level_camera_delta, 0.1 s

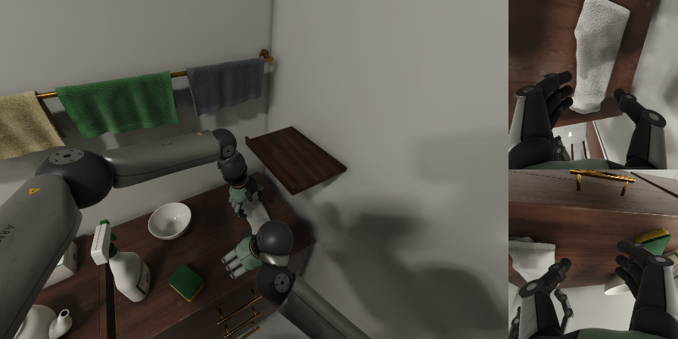R -36 617 289, -34 90 26, -75 -10 -65, 69, tips 0 -44 145, 23 43 146, 0 43 146, -23 43 147. L -12 596 473, 22 96 17, 85 -27 46, 64, tips 0 42 145, 23 -40 147, 0 -40 147, -23 -40 147. Base. Head -8 42. Camera 706, 0 67 74, 100 0 0

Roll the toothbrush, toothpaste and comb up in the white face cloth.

R500500500500500500501t500500500i500500500m500500500r500500500 L502508501499500502497t500497500i500501500m500501500r500501500
